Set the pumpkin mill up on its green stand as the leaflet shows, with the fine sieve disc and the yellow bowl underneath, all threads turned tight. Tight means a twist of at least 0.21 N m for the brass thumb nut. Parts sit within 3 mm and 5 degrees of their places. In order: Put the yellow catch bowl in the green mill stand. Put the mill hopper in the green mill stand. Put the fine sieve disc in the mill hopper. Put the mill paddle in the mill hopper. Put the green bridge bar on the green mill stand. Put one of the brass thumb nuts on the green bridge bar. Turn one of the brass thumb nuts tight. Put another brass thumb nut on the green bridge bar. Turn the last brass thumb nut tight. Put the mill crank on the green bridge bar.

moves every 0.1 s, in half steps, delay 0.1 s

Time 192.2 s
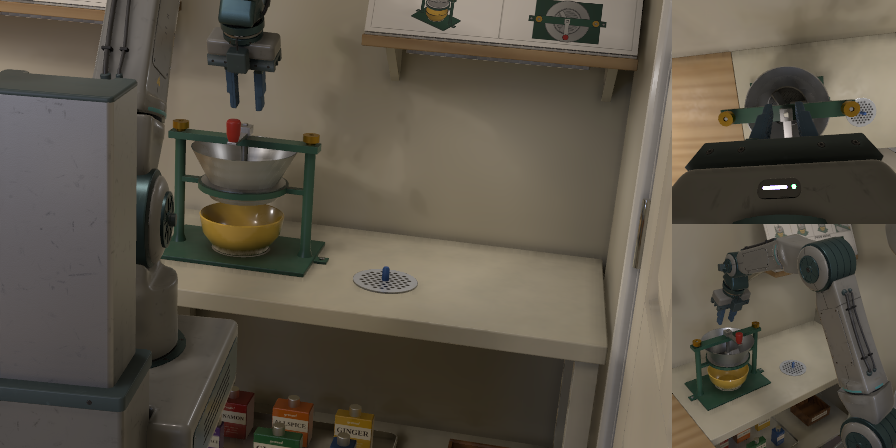C518 R468601705506594535598501480032e446522602

R490480440487498502500
R487482420484498502528
R485484414482498503500
R486486418482498503500
R489490436486498501500
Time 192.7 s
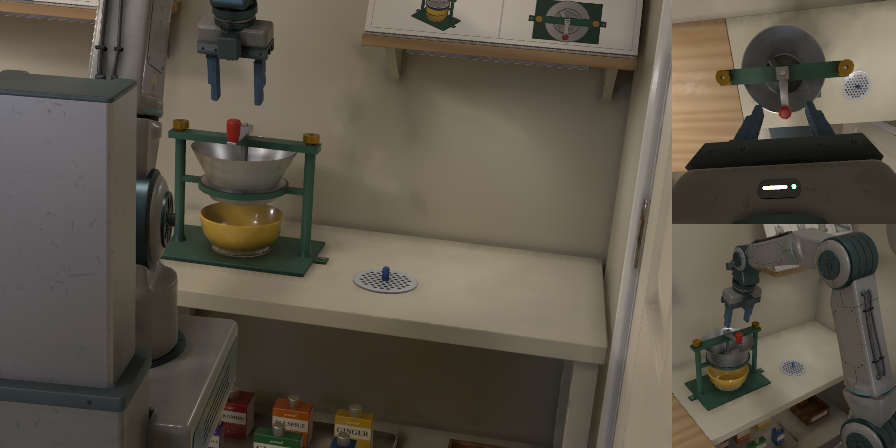C518 R465596686503597523598501482060e445516591

R492494456490498500500
R494498479
hold
hold
hold
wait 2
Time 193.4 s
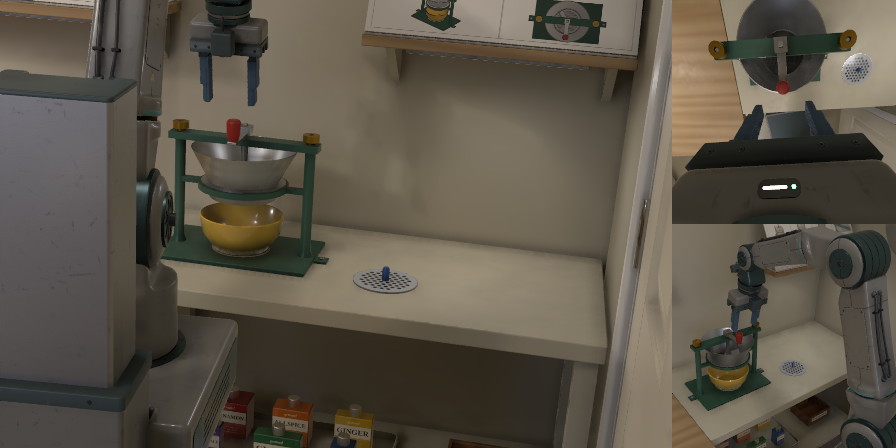C518 R463595678503598517599500483060e445514585

R503500500
hold
hold
hold
hold
hold
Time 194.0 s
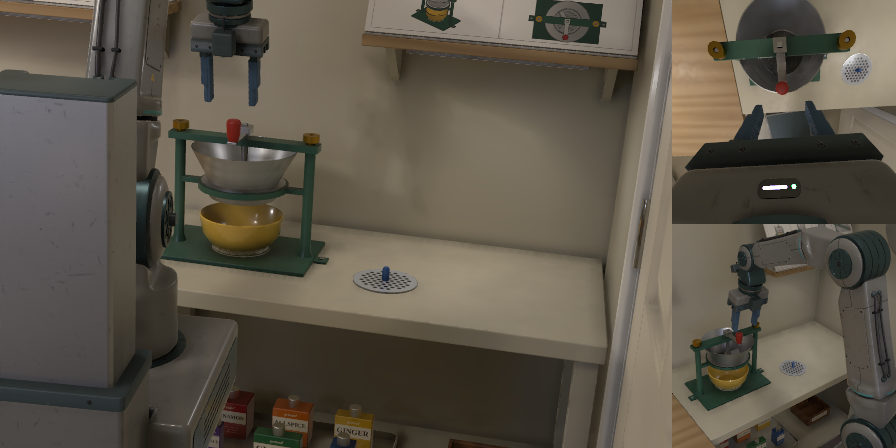C518 R463595679503598517599500483060e445514585

hold
hold
hold
hold
hold
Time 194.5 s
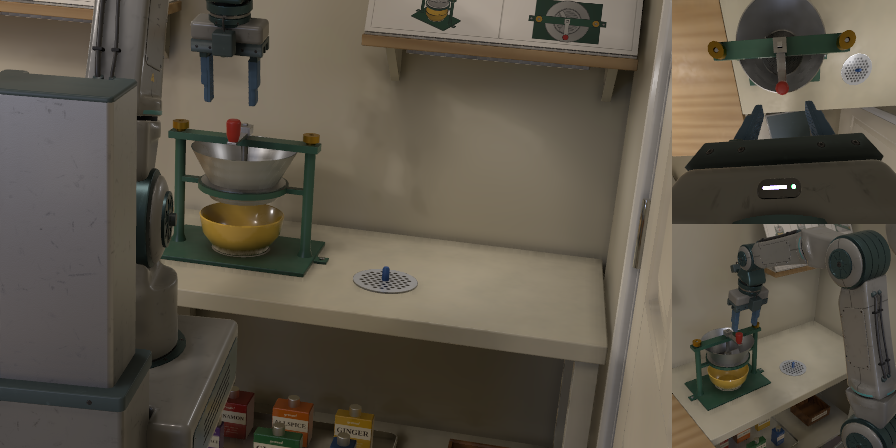C518 R463595679503598517599500483060e445514585

done
